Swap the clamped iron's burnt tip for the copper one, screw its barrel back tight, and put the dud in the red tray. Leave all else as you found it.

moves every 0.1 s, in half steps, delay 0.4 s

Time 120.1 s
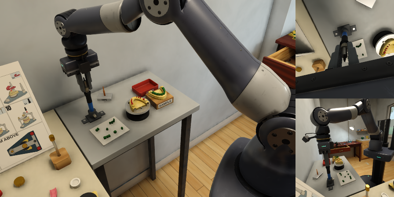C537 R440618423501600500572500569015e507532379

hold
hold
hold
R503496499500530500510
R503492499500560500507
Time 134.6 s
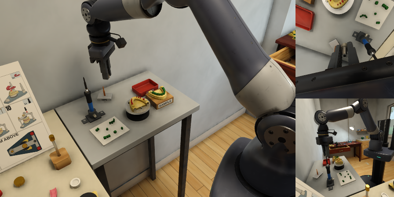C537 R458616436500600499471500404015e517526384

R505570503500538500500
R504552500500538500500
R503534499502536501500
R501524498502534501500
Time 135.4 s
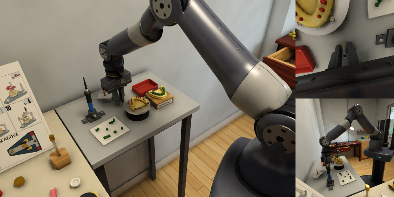C537 R464649440501600500424501435015e512539393

R503500499500500500509
hold
hold
R500494500
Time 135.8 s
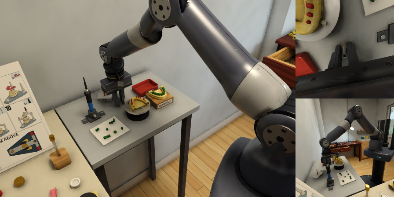C537 R464650440501600500418501443015e512540394

R500474500
R501450498
R501424498
R499406497
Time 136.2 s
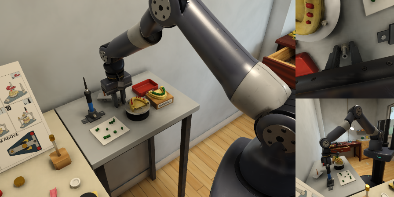C537 R464650440501600500418501443024e512540394

R492396493
R484398487
R473400478
R464408471
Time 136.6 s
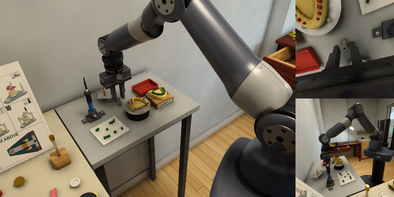C537 R464641440501600500418501443024e514535391

R453416465
R444426460
R437442453
R438462452
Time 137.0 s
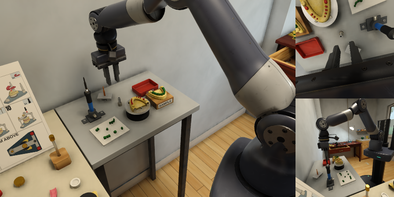C537 R459616437501600500418501443024e517526384

R451488461
R466512474
R486536488
R497552496
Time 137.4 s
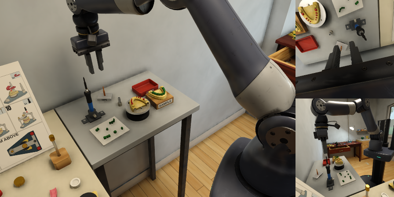C537 R446602428501600500418501443024e512527379

R503552499
R503542499
R503524499
hold
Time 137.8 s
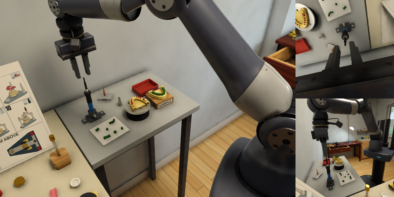C537 R440606423501600500418501443024e509530378

hold
hold
R503498499499500502476
hold
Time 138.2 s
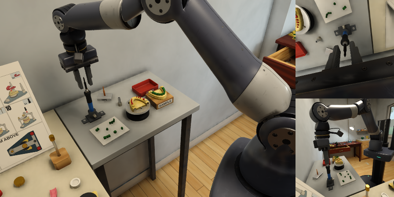C537 R440614423501600500418501443024e508531379

hold
hold
hold
hold
R502490501
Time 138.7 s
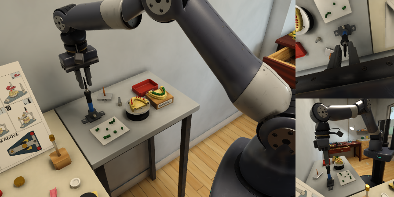C537 R440614423500600499418500443013e508531379

R502474501
R502460501502500501500
R502456501
R510460508505500503500
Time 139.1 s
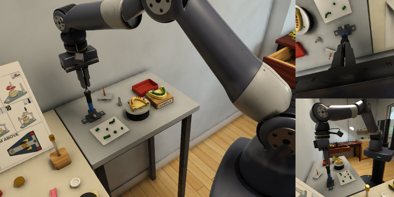C537 R440614423500600499418500443006e508531379

R523470520509500505500
R541486537509500505500
R559506551508500507500
R570522559510500508500
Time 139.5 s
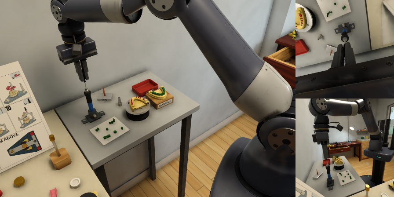C537 R441605423499600501418500443006e510528377

R574530564510500506500
R572536563510500506500
R572542560510500508500
R570544559510500508500
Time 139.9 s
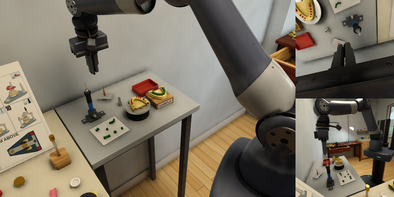C537 R452606434494600508418500443006e518522379

R570546559509500505500
R568550558509500505500
R566552557510500506500
R566556555510500506500
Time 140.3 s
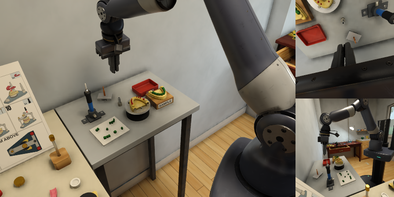C537 R465614446490598514418500443006e524520382

R560556552510500506500
R551554544510500508500
R536546529510500508500
R519532515507500504500
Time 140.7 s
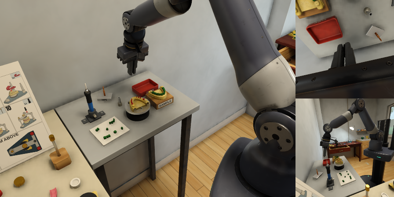C537 R480625459486597521418500442006e530521389

R507512504
hold
hold
hold
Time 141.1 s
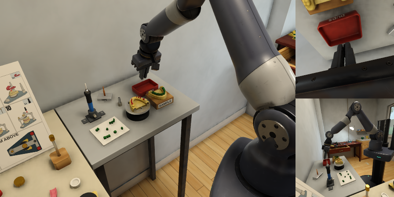C537 R489636467481594527418500442006e533525396

R500498500502500501500
R498498499
hold
hold
hold
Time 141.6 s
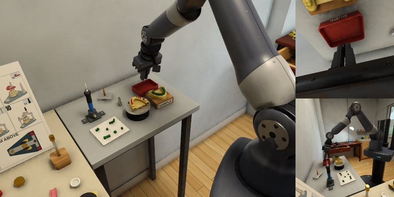C537 R489637467481594528418500442006e533526397

R500518496
R497538494
R497546496
R501536498500502500500
R501522498
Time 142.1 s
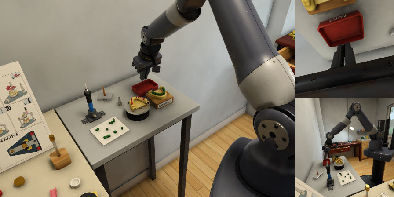C537 R489637467480594528418500442006e533526397

R501506498500500500500
hold
hold
hold
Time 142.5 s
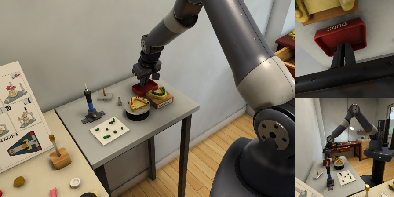C537 R488646467481594528418500443006e530530400

R501498498500500500516
hold
hold
hold
R501494498
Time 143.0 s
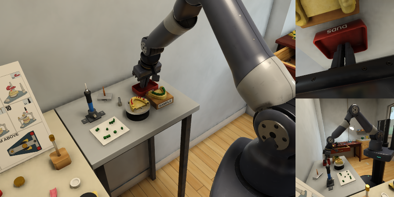C537 R488647467481594528418500443006e530530400

R501474498
R498450499498500499500
R488440493493500496500
R470440488489500491500
